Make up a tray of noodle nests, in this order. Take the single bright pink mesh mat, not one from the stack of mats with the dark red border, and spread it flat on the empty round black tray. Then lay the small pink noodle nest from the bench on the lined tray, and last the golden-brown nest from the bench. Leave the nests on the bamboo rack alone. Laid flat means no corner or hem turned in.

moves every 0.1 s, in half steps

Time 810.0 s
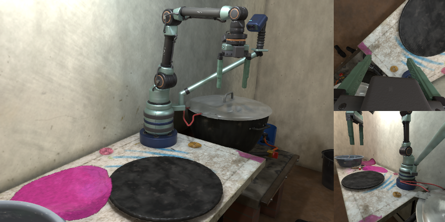C518 R557556497500600500401500486080

R500500500500500500496
R487506496500506500500
R471516489500512500491
R450526483500522500500
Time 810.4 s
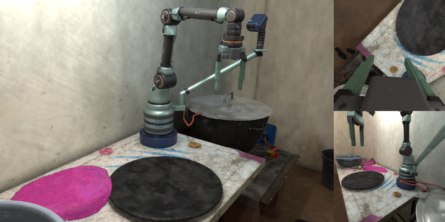C518 R553559496500600500400500492069

R436534478500530500493
R426540474500534500500
R420542471500536500493
R417544471500538500500
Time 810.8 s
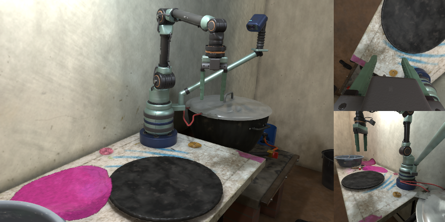C518 R537567490500600500401500517055

R417542471500540500493
R419542473500540500500
R420542471500540500493
R420542471500540500500
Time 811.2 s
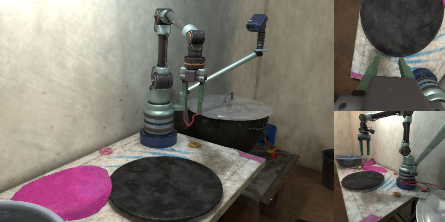C518 R520576484500600500411500545041

R420544471500538500493
R420544471500538500500
R419544473500540500492
R417542471500540500500
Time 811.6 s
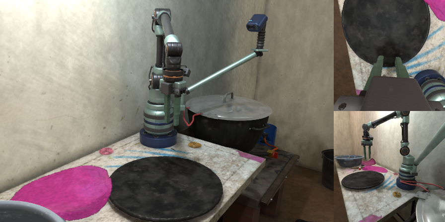C518 R503585478500600500427500568026

R416544470500538500492
R414546468500538500500
R413548467500540500492
R411548466499540501500
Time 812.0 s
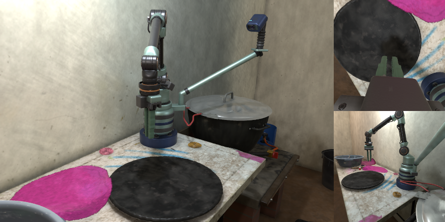C518 R484595472500600501449499586010

R409550466497538500496
R407554464497538500500
R407560464500536500495
R416564467500532500500
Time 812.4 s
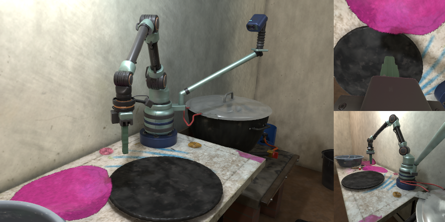C518 R465607465500600501473499596000

R427568472499526501500
R444562477497520500500
R460554484499514501500
R477536489499508501500
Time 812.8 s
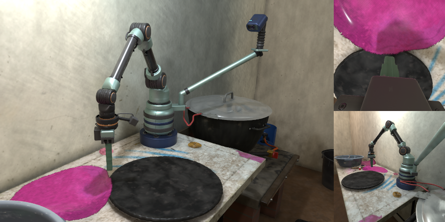C518 R454619461500600500487500599000

R489516495
hold
R501498499500500500500
hold
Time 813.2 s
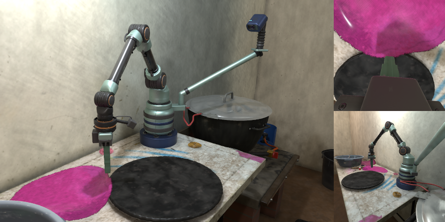C518 R453620460500600500488500599000

hold
R501514499
R501534496
R501544493
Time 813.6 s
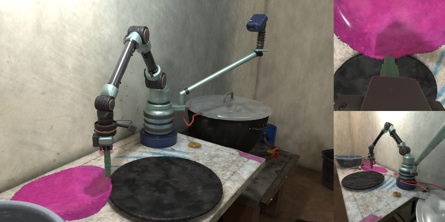C518 R454624460500600500487500599000

R503542491
R503534494
R501522499
R500514500
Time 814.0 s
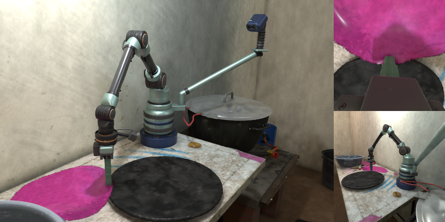C518 R454630459500600500487500599000

R500512500
R500512500
R499514501
R500516503
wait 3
R500510503
R503506503
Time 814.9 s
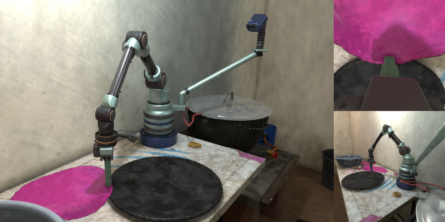C518 R454631459500600500487500599000

R511504503
R523504505
R537504507
R550504509
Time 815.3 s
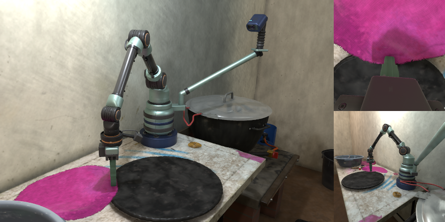C518 R459631459500600500488500599000

R557504510
R561504511
R563504510
R563504510
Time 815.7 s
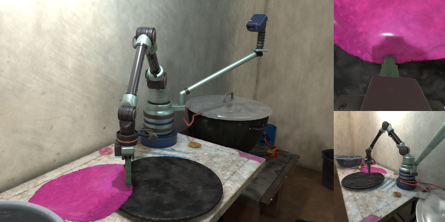C518 R472631461500600500488500599000

R564504511
R568504512
R574504512
R580504512
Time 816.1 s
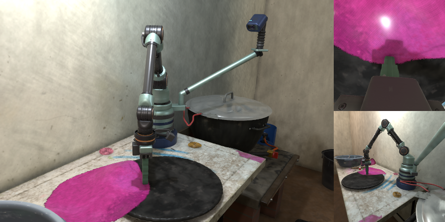C518 R486631463500600500488500599000

R584504513
R587504513
R589504513
R589504513
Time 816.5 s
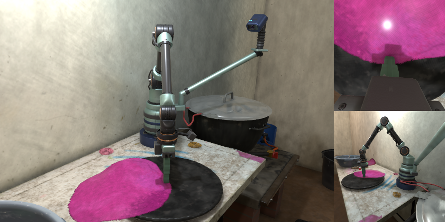C518 R504631465500600500488500599000

R588504515
R588504515
R587504513
R585504512
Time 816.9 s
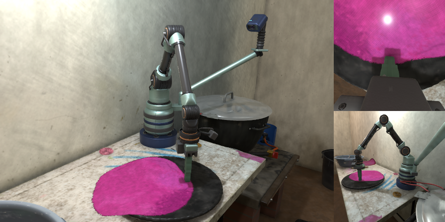C518 R522631467500600500488500599000

R575504511
R564504511
R550504509
R537504505
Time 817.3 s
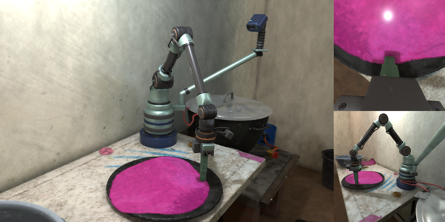C518 R534631469500600500488500599000

R521504504
hold
hold
hold
R500480503
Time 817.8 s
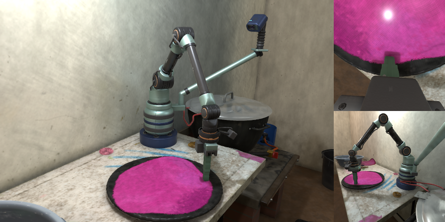C518 R535631469500600500488500599000

R499454501500500500510
R496426502500498500506
R485416507500492500515
R460424525501482501500
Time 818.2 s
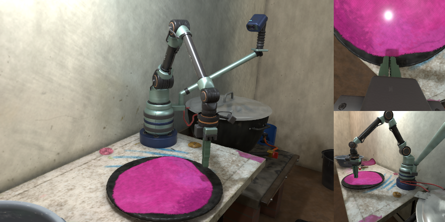C518 R533616470500600499484501599010

R430444542501472501526
R414470553503464500500
R407490558503462500515
R403500559503464500500
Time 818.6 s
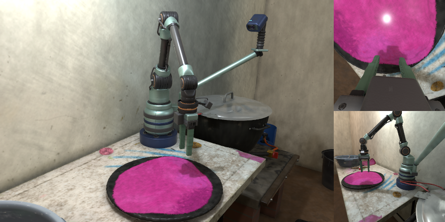C518 R515610481500600500460500592044

R403502559503466500513
R403504559503470500500
R403506559503474500511
R404508558501478499500
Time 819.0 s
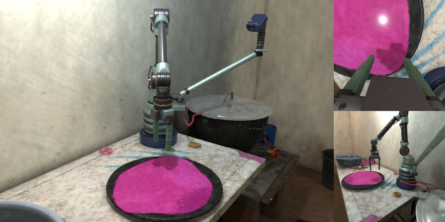C518 R495611493500600501442499582068

R405512559501482499507
R405516559501486499500
R407520558501490499504
R407524558
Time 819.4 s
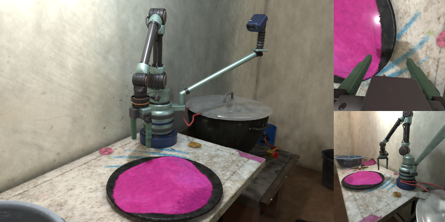C518 R475614506501600502435499576079

R408528556501498499500
R410532555501500499500
R412534555501502499500
R418534549499504499500
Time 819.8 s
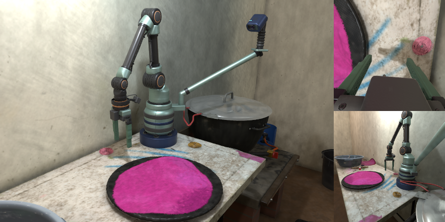C518 R456621517502600503435499576079

R426532543
R440526534
R455520524
R475510512500500500500
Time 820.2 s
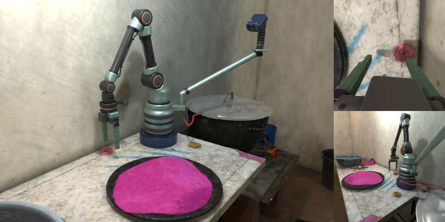C518 R444626524503600502436500577079

R492504503
hold
hold
R501518499
R500536497
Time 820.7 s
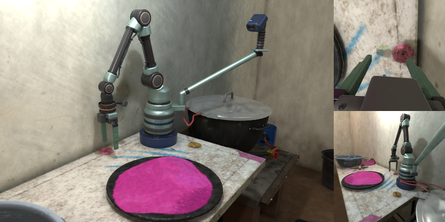C518 R444627524503600502436500577079

R500540497499498501500
R500532497
R500522497
R500514497
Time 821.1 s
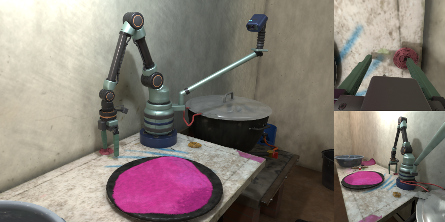C518 R444634524502600502435500576079

R500510500
R500508500
hold
R500502500
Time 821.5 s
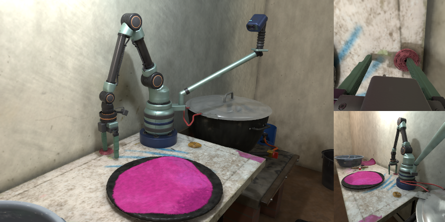C518 R444636523502600502435500576079

R500502500
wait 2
R505502494
R511504486
R514504480
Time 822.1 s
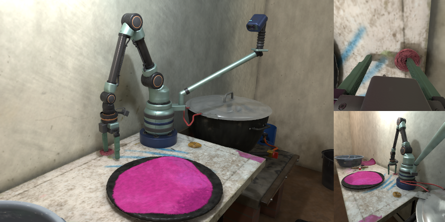C518 R445636521502600502435500576079

R514504480
R514504483
R511502486
R505496491
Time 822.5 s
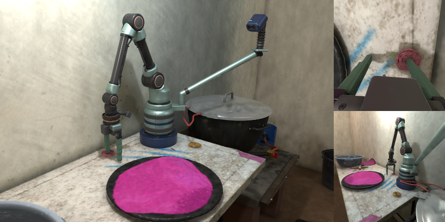C518 R448636518502600502435500576079

R501486499500500500500
R495472509500502500500
R486466517499504501500
R477472528499506501500
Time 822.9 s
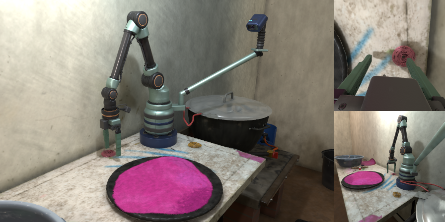C518 R446630520501600501437500577079

R471484536499508501500
R474492536499508501500
R480496527499506501500
R486498515
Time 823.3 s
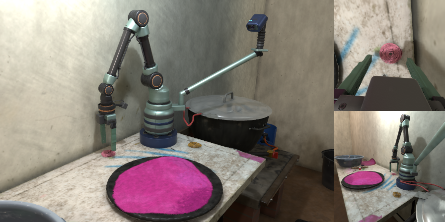C518 R441629527500600500441500580079

R495498506
hold
hold
R500516500500500500497
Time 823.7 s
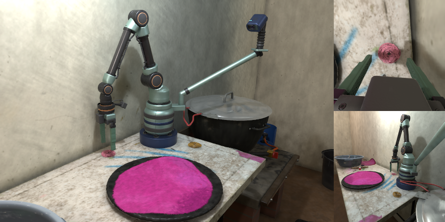C518 R441629527500600500440500580079

R499532499
R500536500
R500532500
R500524500
